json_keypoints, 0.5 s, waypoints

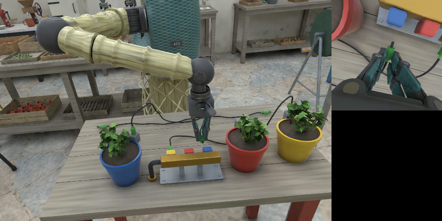R 719 -42 91, 1 1 -100, -16 -99 -1, 14. Camera 1330 -245 588, -84 12 -52, 19 98 -8
{"arm": {"points": [717.3, -42.9, 211.3, 721.6, -25.4, 91.5, 716.2, -59.0, 91.2]}}

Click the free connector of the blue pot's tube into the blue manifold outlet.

{"arm": {"points": [718.0, -42.6, 211.7, 721.2, -32.0, 91.8, 718.0, -51.8, 91.7]}}
